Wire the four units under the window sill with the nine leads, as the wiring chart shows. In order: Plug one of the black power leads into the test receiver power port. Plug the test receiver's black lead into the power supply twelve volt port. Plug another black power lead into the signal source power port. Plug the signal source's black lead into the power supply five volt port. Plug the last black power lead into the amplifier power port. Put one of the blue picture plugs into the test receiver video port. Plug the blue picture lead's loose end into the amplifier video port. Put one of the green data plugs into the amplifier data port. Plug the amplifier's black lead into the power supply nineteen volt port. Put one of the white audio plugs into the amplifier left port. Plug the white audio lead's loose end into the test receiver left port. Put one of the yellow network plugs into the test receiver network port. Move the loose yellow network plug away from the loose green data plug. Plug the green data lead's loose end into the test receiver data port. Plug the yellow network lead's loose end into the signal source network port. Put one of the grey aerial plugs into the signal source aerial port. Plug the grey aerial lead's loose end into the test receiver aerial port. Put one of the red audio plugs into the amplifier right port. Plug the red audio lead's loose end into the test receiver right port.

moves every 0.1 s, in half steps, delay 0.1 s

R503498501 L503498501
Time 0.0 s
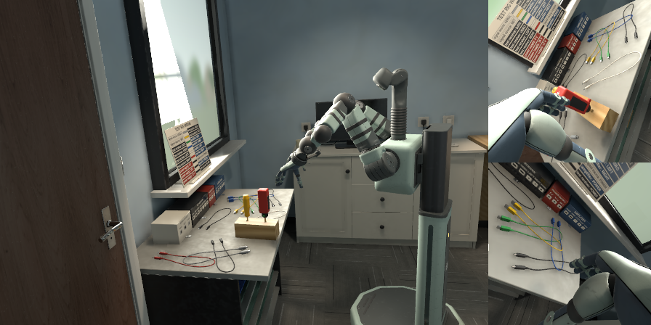C514 R558634710500600500419500559081t513490603i518589604m503590605r489590602e640563711 L539622605501600500581500441081t513510603i518411604m503410605r489410602e601544622

R503494501 L503494501
R504482500e498486501 L503482501e498484501
R504466499e498468501 L504466500e496468501
R504454499e497458499 L504452500e498458501
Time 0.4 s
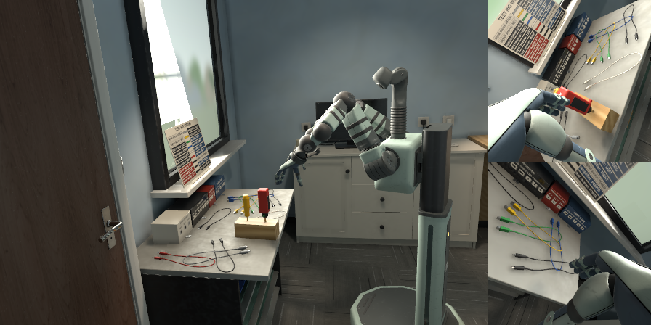C514 R558631710500600500419500559081t513490603i518589604m503590605r489590602e640561711 L539619605501600500581499441081t513510603i518411604m503410605r489410602e602543622

R503446501e501456497 L504444500e503456501
R503448501e499458498 L502448499e502458499
R503458501e497462499 L502458499e498460501
R503460501e498462501 L503460501e496462501
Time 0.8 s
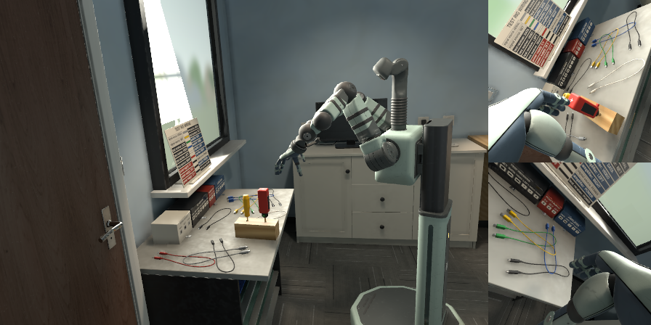C514 R558620710500600500419500559081t513490603i518589604m503590605r489590602e640551711 L539608605501600500581500441081t513510603i518411604m503410605r489410602e602533622

R503458501e498462501 L503458501e498462501
R504460500e498462501 L504460500e498462501
R504464499e496464501 L504464500e496462501
R504472499e494468502 L504472500e490464502
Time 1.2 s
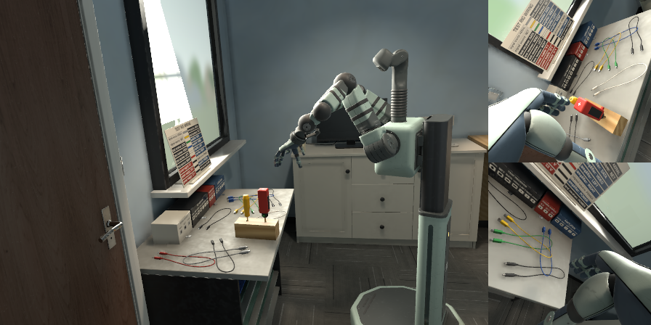C514 R558611710500600500419500559081t513490603i518589604m503590605r489590602e640540711 L539598605501600500581500441081t513510603i518411604m503410605r489410602e602522622

R503486501 L503486501
hold
hold
hold
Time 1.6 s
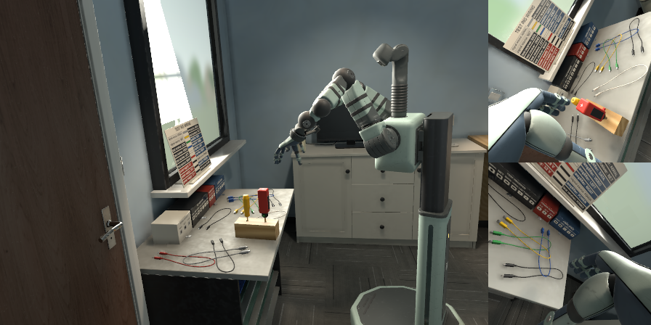C514 R558610710500600500419500559081t513490603i518589604m503590605r489590602e640538711 L539597605501600500581499441081t513510603i518411604m503410605r489410602e601519622

hold
hold
B503503504
B508510511
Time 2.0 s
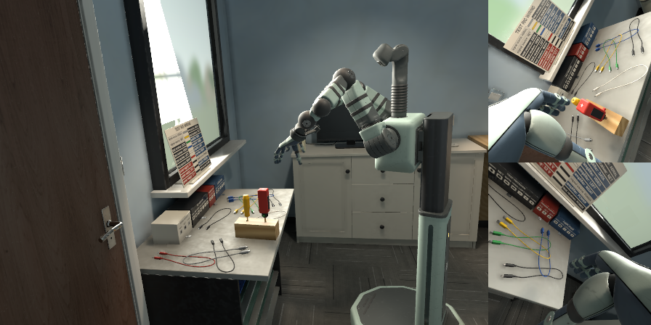C514 R557609710500600500419500558081t513490603i518589604m503590605r489590602e639538711 L539597605501600500581500441081t513510603i518411604m503410605r489410602e601519621

B513518519
B519525528
B524531535
B528538542
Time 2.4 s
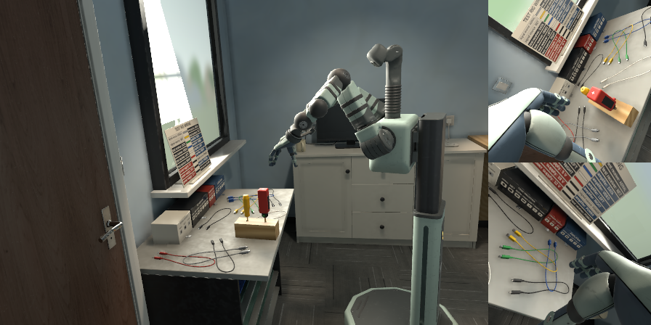C514 R539609696500600500414500552081t513490603i518589604m503590605r489590602e620538704 L529597590501600500585500448081t513510603i518411604m503410605r489410602e589519611

R500498496 B532543547
B535548553
B536551556
B538554559
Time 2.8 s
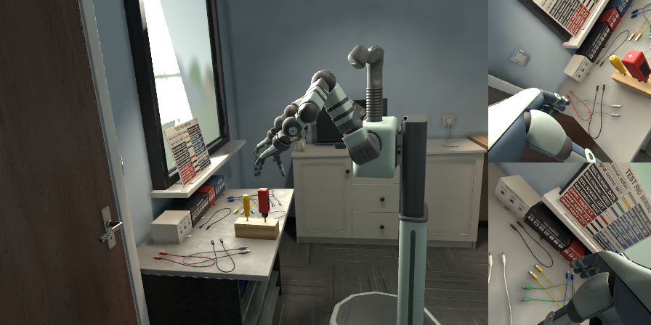C514 R511610670500600500408500540081t513490603i518589604m503590605r489590602e595538691 L516597563501600500592499460081t513510603i518411604m503410605r489410602e575519596

B540555560
L503498497 B539555560
B538554559
B537552557
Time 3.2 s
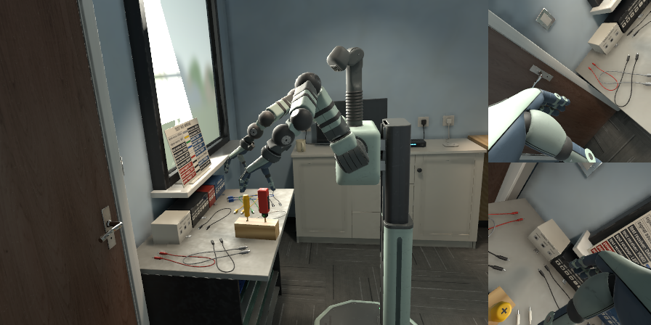C514 R479610628500600500402500522081t513490603i518589604m503590605r489590602e559538665 L503597524501600501597499478081t513510603i518411604m503410605r489410602e557519567

B535548554
B532543548
B529538542
B524532536
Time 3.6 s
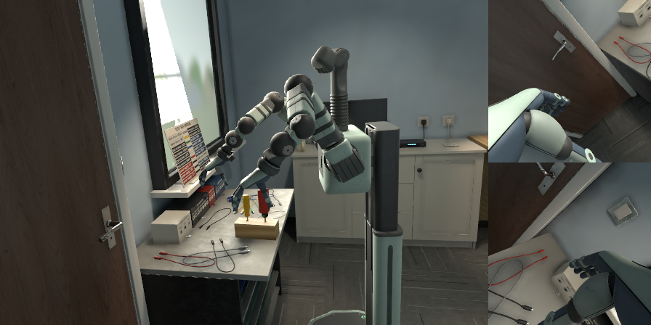C514 R459609587500600501400500506081t513490603i518589604m503590605r489590602e530538636 L499597488501600501600499494081t513510603i518411604m503410605r489410602e545519540

B519525528
B515519521
B509512513
hold
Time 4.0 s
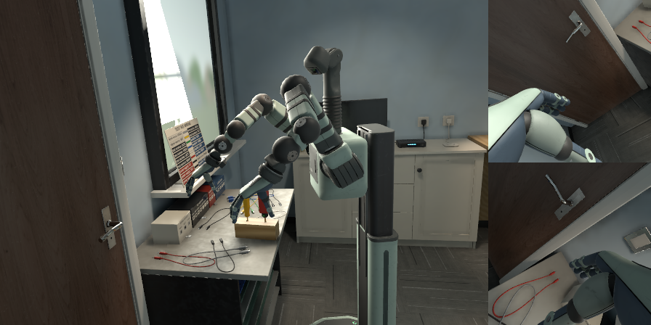C514 R451609566500600500400500498081t513490603i518589604m503590605r489590602e517538618 L499597471500600501600500502081t513510603i518411604m503410605r489410602e540519524

hold
hold
hold
hold
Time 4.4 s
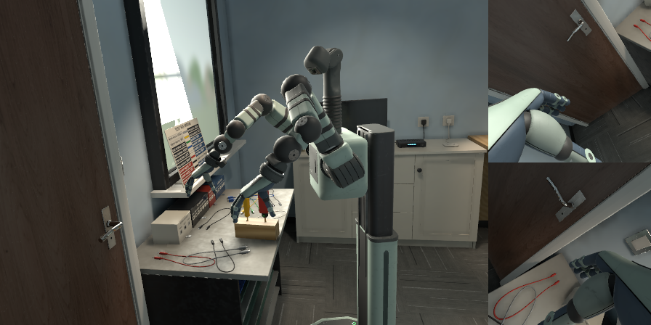C514 R451609566500600500400500498081t513490603i518589604m503590605r489590602e516538617 L500596471500600500600500502081t513510603i518411604m503410605r489410602e539519522

hold
hold
hold
hold
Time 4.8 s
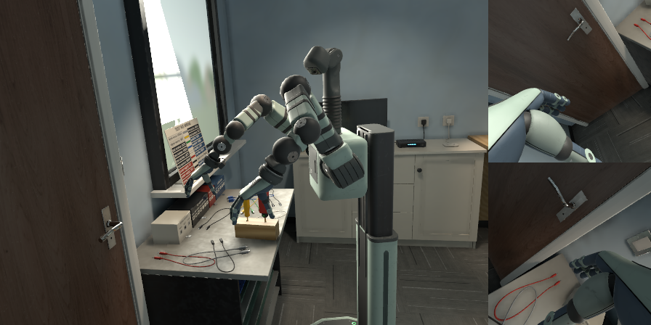C514 R451610565500600500400500498081t513490603i518589604m503590605r489590602e515538616 L499597470501600501600499502081t513510603i518411604m503410605r489410602e539519521

hold
hold
Ri499500500m500493500r500498500
Ri497500500m500474495r500479500
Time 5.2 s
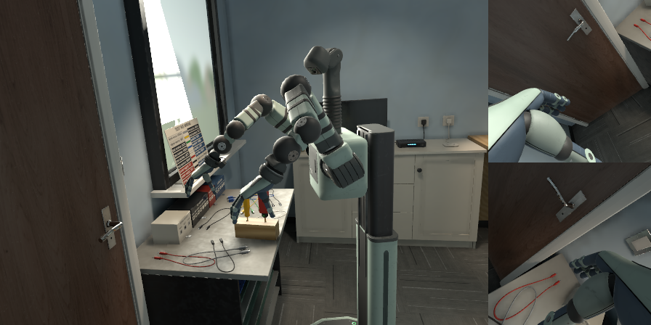C514 R451609565500600500400500498081t513490603i518589604m503589605r489590602e515538616 L500597471500600501600500502081t513510603i518411604m503410605r489410602e539519521

Ri496500500m501455478r501454487
Ri496500500m502456461r502450465
Rm501474463r502467454
Rm501491479r501489469
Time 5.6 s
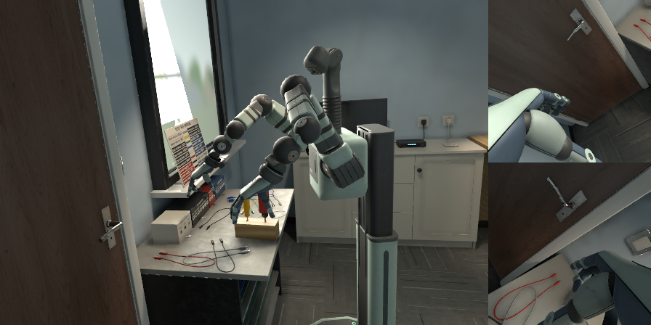C514 R451609565500600500400500498061t513490603i513588604m505538570r491535571e515538616 L500597471500600501600500502081t513510603i518411604m503410605r489410602e539519522

Rm501498493r501498486
Rm500500498r500500495
R503500507498502501500t500502501i500498501 L503502503
R501506530491506499500t500505501i500494501m500500499 L507516501504504500500
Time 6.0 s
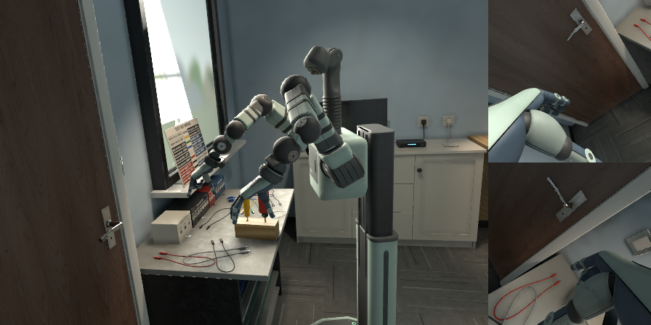C514 R451609566500600500400500498060t513490603i513587604m505537563r492534556e515538617 L500597470500600501600500502081t513510603i518411604m503410605r489410602e539519521

R502514553483510500500t500508500i500491497 L506534504509508501500
R502528575481514501500t500510497i500490493 L482556509509510501500
R501540588481514501500t500510493i500491488 L458570515508510499500
R499548595481512501500t500507494i500491489 L447574517508510499500
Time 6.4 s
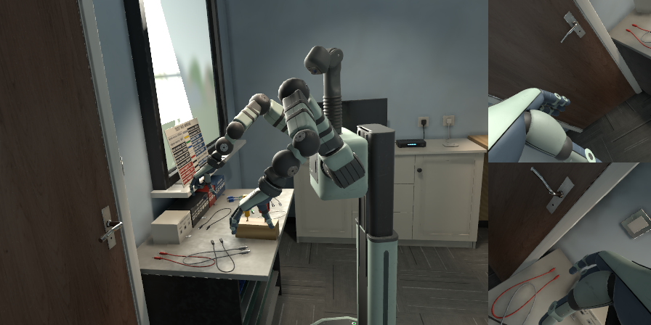C514 R451615580499599487400500508041t512501602i513574598m505536563r491534555e513539634 L495609472501600508600499495081t513510603i518411604m503410605r489410602e534523513

R499550595481512501500i500491493 L444574520509508501500
R501552594483512500500i501490497 L444574520509508501500
R502552592484512502500t498495491i501490500e505544593 L443572519507508501500
R500552592484512504500t499499488i501490500e509552593 L444572516507506501500
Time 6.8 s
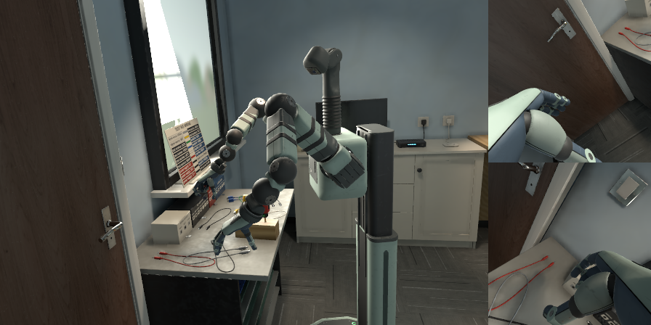C514 R450626598496597475401500515031t513507602i513563592m505536563r491534555e513544650 L484623476502599514599499489081t513510603i518411604m503410605r489410602e526531507

R498554591486510503500t500505491i501495500 L450566516504506500500
R500558591486510503500t501508494i501496500 L462554513503504501500e465550488
R499558589486510503500t501510497i500498500 L478538509503502501500
R499556589488508503500t501510499 L491518506
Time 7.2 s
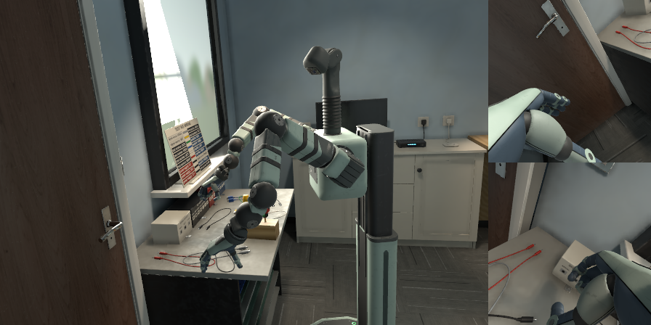C514 R449640619491593464403500524020t514513591i515555592m505536562r491534555e519558674 L473638479503598517599500485081t513510603i518411604m503410605r489410602e516544501

R499558589488508503500t501510500
R499560584488508503500t500503499i501496498
R497562583489508504500t500509496i502488494m500500498r500500498
R496564581491508504500t500499500i500501500m500501500r500499500
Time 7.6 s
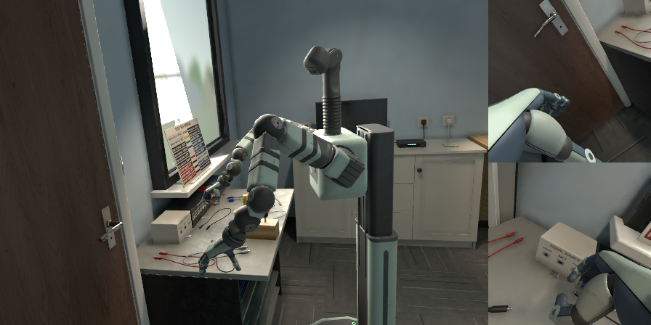C514 R448653638486589457405500530009t514522590i515551590m505536562r491534555e526570685 L473638479502598517599500485081t513510603i518411604m503410605r489410602e516544501

R494566578493506503500t500502501i499504502m500500501
R492566572494504502500m500500501
R493564563496504501500r500500501
R494558550
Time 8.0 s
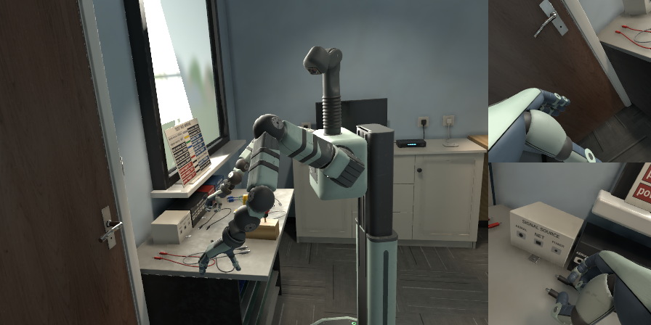C514 R446668654484587453406500534009t514524591i515554592m505537563r491533555e527580688 L473638479502598517599500485081t513510603i518411604m503410605r489410602e516544501

R493550537
R493544525
R493534516
R497518508
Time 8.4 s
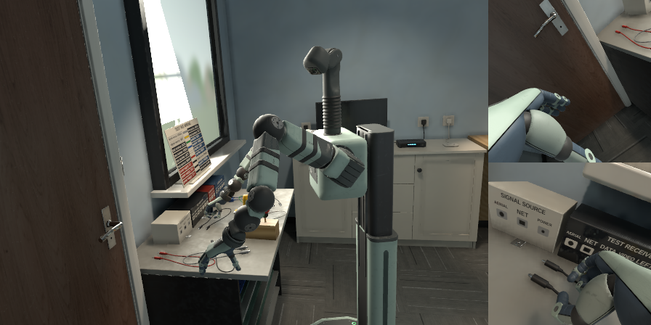C514 R445678660484587453406500534009t514524591i514555592m505537562r491533556e524585686 L473638479502598517599500485081t513510603i518411604m503410605r489410602e516544501

hold
hold
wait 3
R504496499 L504498499
hold
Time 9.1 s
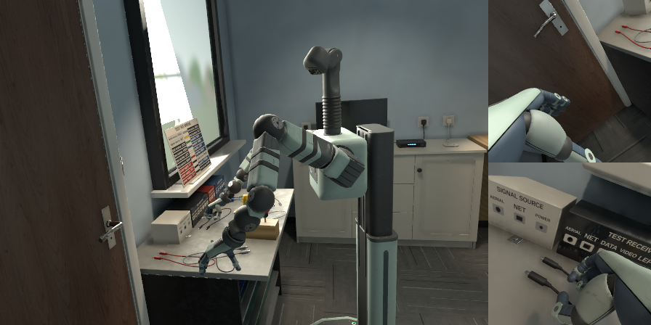C514 R444679661483587453406500534009t514524591i514555592m505537562r491533556e523587685 L473638479502598517599500485081t513510603i518411604m503410605r489410602e516544501

hold
hold
R499498496
R491500484498498501500
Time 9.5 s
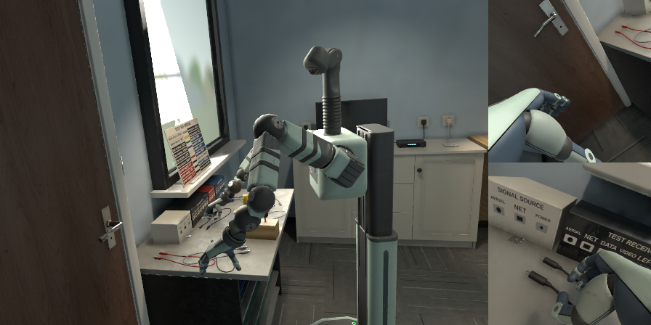C514 R444679661483587453406500534009t514524591i514555592m505537562r491533556e523587685 L473638479502598517599500485081t513510603i518411604m503410605r489410602e516544501

R483504474499496503500
R486510475
R491516482500498500500
R496520489e490522487
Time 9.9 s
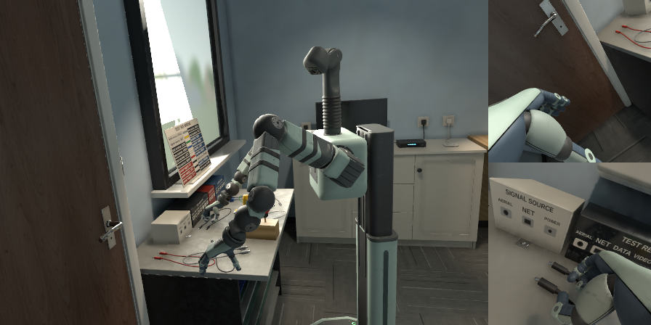C514 R441681656484586452405500532009t514524591i514555592m505537562r491533556e521588683 L473638479503598517599500485081t513510603i518411604m503410605r489410602e516544501

R500518489
R502512495
hold
hold
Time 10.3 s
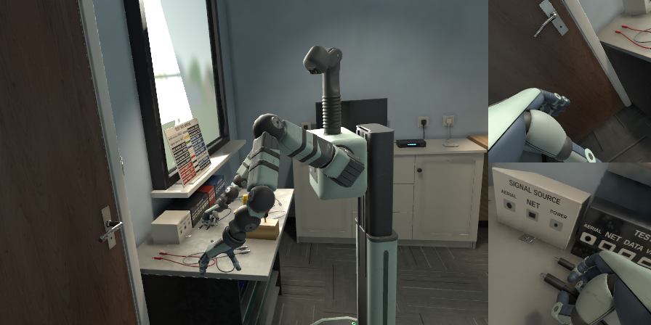C514 R440684655484586452405500532009t514524591i514555592m505537562r491533556e519592681 L473638479502598517599500485081t513510603i518411604m503410605r489410602e516544501

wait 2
R503502501
R503504501
R502506499
R502506499
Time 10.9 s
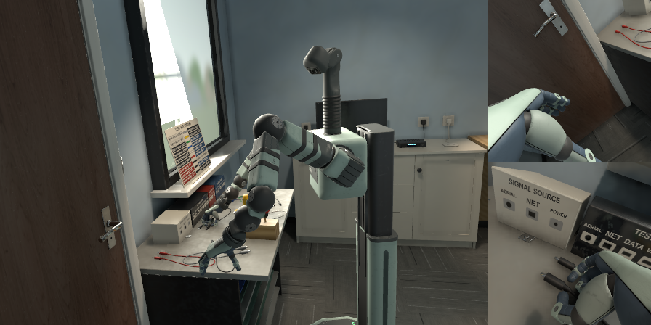C514 R440685655484586452405500532009t514524591i514555592m505537562r491533556e519593680 L473638479502598517599500485081t513510603i518411604m503410605r489410602e516544501

R502506499
R504506499
hold
Rt500503500i500496500
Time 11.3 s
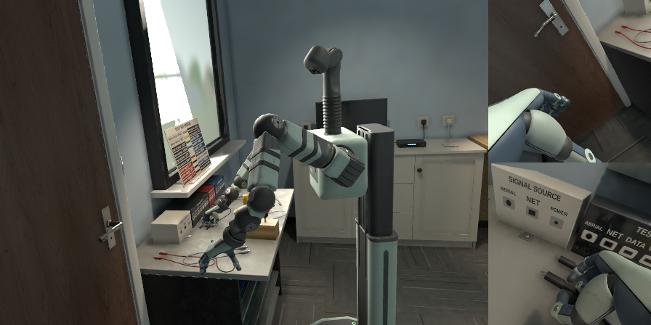C514 R440686655484586452405500532009t514524590i515555592m505537562r491533556e519593680 L473638479502598517599500485081t513510603i518411604m503410605r489410602e516544501

Rt500505500i501495500
hold
Ri501495500
Ri500496500
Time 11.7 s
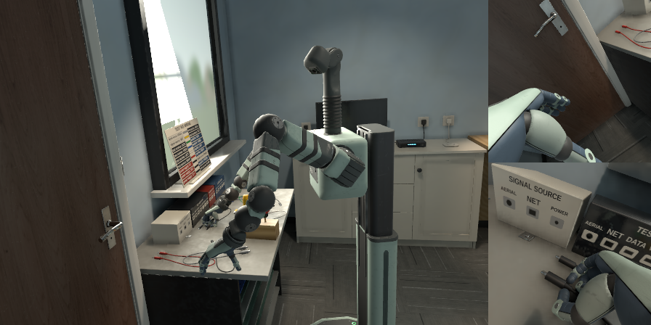C514 R440686654484586452405500532003t515528590i515550591m505536562r491533556e519594680 L473638479502598517599500485081t513510603i518411604m503410605r489410602e516544501

R503506501i500496500
Rt499502500i500496500
Rt499499500i500500501
Rt499501499i500498499m500500499r500500499
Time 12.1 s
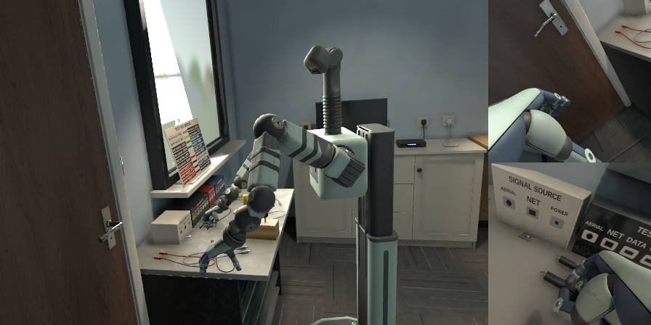C514 R440686654483586452405499532000t515528590i516547592m505536562r491533556e518594680 L473638479502598517599500485081t513510603i518411604m503410605r489410602e516544501

Rt500504498i501496497m500500497r500500497
hold
Rt500506498i501495498m500500497
Rm500500497r500500498
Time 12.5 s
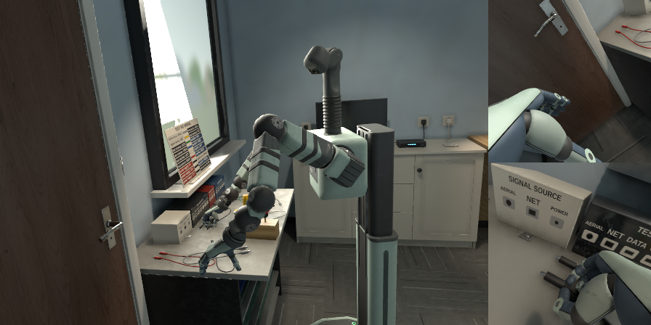C514 R440686654484586452405499532001t515528590i516546591m505537559r491533553e518594680 L473638479502598517599500485081t513510603i518411604m503410605r489410602e516544501

R504506500r500500498
hold
Rm500500497r500500498
hold
Rr500501498
Rm500500498r500501498
R504502500t500507497i501493497m500501498
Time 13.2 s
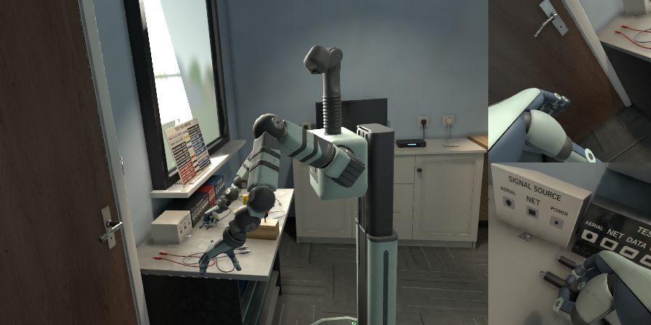C514 R440686654483586452405499532001t515528590i516546591m506537555r491534549e518594680 L473638479502598517599500485081t513510603i518411604m503410605r489410602e516544501

R504494500t500508497r500501498
R504480500i501492496
R502462499t500507497i501493496r500501499
R502452499t500504498i501495497r500501499
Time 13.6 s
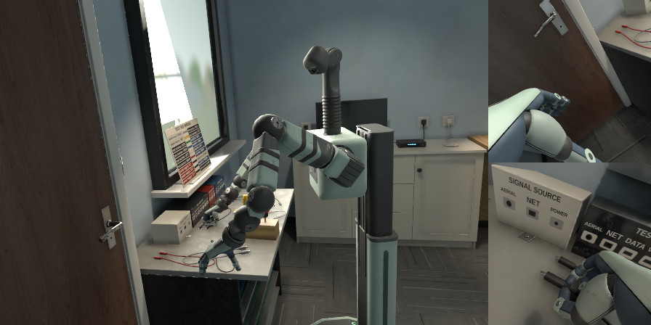C514 R440684655484586452405500532000t515529590i515546592m506538553r491535547e519592681 L473638479503598517599500485081t513510603i518411604m503410605r489410602e516544501

R503454501t500503499i501496498r500501500
R502466499m500500501r500500501
R502484499
Rm500500502
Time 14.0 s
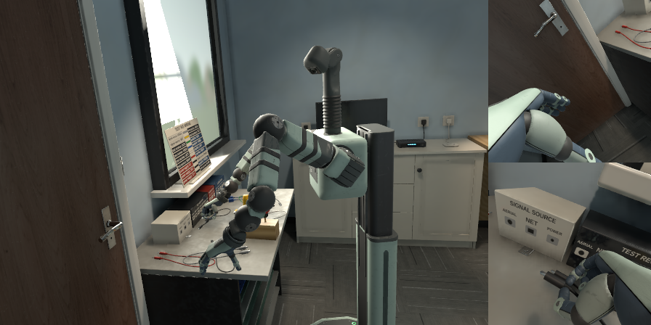C514 R440675654484586452405500532001t515529590i516546592m506538553r491536547e521585683 L473638479502598517599500485081t513510603i518411604m503410605r489410602e516544501

hold
hold
R525484497500502500500
R552472496500508500500
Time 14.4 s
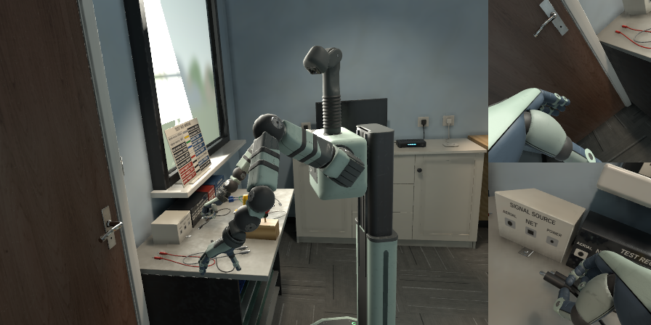C514 R442674654484586452405500532001t515529591i516546592m506538555r491536548e523584685 L473638479503598517599500485081t513510603i518411604m503410605r489410602e516544501

R574462501500516500500
R587456508501526497500e574478550
R588456521501540497500t500504498r500500501
R582460534499552498500t501505498i501496498m500500499
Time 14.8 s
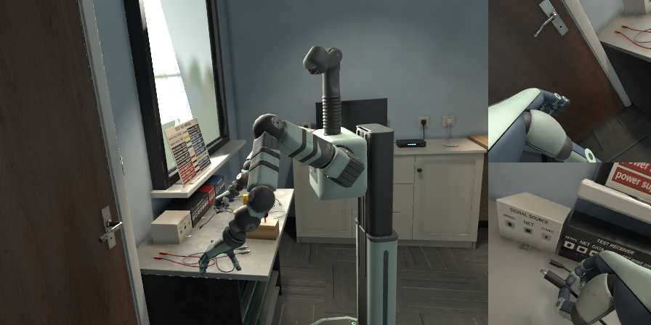C514 R459665656475587457414500551000t515529590i516546592m506538555r491536548e539579695 L473638479502598517599500485081t513510603i518411604m503410605r489410602e516544501

R572466551499562496500t501506497i501495497r500500499
R558474565500568494500t501507497i501494497m500500498
R543482575500572494500i501493496
R526490582499574496500t501508496
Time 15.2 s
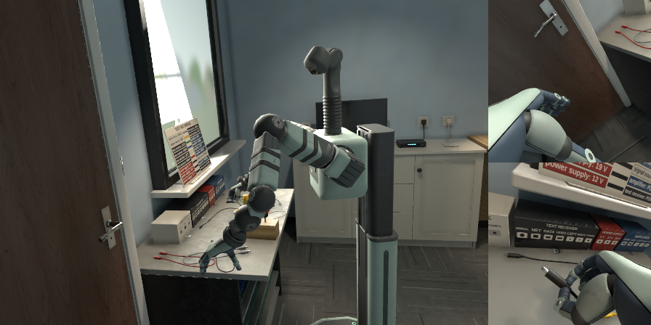C514 R471660668462587470443504582000t515530590i516545591m506538553r491536547e548579699 L473638479502598517599500485081t513510603i518411604m503410605r489410602e516544501

R508500590499574496500
R493508591499572496500t500509496i501493496 L502500499
R480518590499566498500r500501500
R467526584499558498500
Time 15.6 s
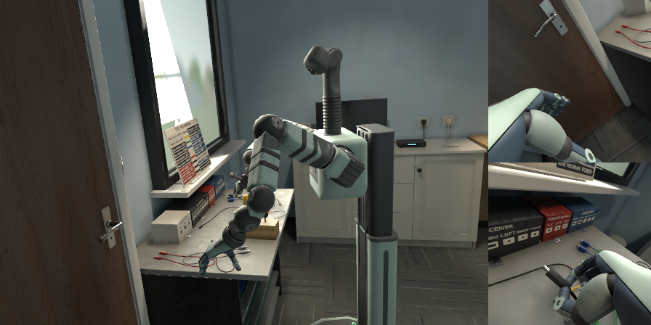C514 R472661687453588491493506600000t515530590i516545591m506538553r491536547e538575694 L473638479503598517599500485081t513510603i518411604m503410605r489410602e516544501

R458532573499546498500
R455536559499532498500
R453534545500518500500
R456530530500506500500
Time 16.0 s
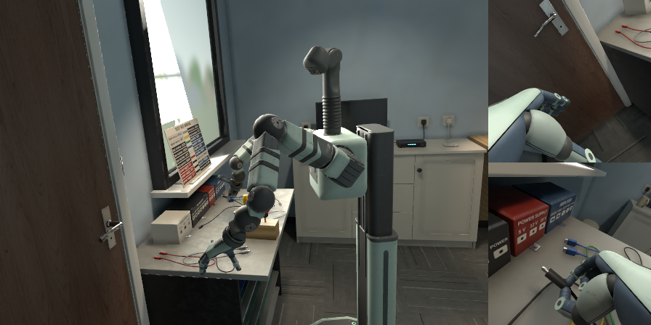C514 R461669704454588505525507597000t514530590i516545591m506538553r491537547e522579684 L473638479503598517599500485081t513510603i518411604m503410605r489410602e516544501

R461528522
R467524515
R470520512t501507497i501494497
R474518510t501506497
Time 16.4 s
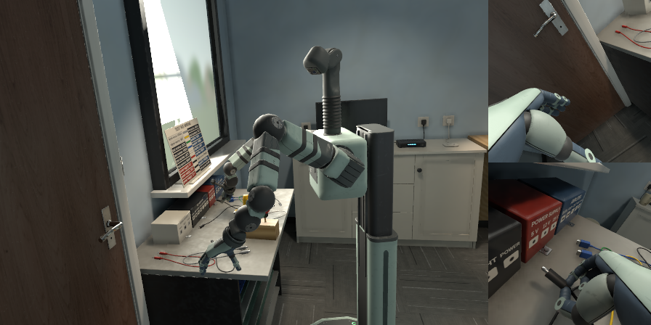C514 R454675708454589505525507597000t514530590i516545591m506538553r491537547e517584679 L473638479502598517599500485081t513510603i518411604m503410605r489410602e516544501

R485510506t501504499i501497499
R496502501t501504498m500500501r500499501
Ri501496498
hold
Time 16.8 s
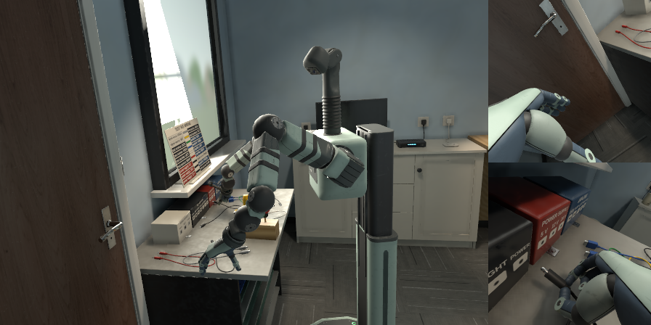C514 R450677709454589505525507597000t514530591i516545592m506538553r491536547e514587676 L473638479503598517599500485081t513510603i518411604m503410605r489410602e516544501

hold
hold
hold
hold
